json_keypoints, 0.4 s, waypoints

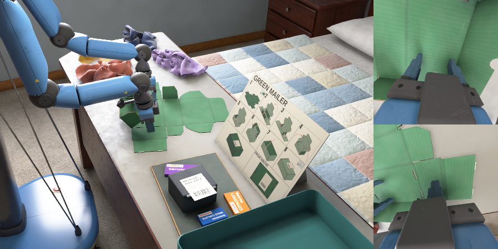R 484 -164 40, 16 12 -98, -18 -97 -15, 0. L 507 33 18, -5 -24 -97, -98 19 0, 66. Base. Camera 190 -1535 1022, 25 78 -57, 95 -30 1
{"right": {"points": [464.0, -178.8, 157.6, 485.6, -154.6, 41.6, 481.9, -174.0, 38.6]}, "left": {"points": [512.9, 61.7, 133.9, 465.2, 40.9, 17.6, 549.5, 24.4, 17.7]}, "base": [0.0, 0.0, 0.000]}

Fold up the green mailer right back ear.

{"right": {"points": [536.6, -194.3, 146.7, 558.1, -186.1, 28.5, 554.4, -205.8, 28.1]}, "left": {"points": [512.0, 62.3, 119.6, 463.8, 40.7, 3.5, 548.5, 24.1, 3.5]}, "base": [-0.1, 0.0, 0.000]}
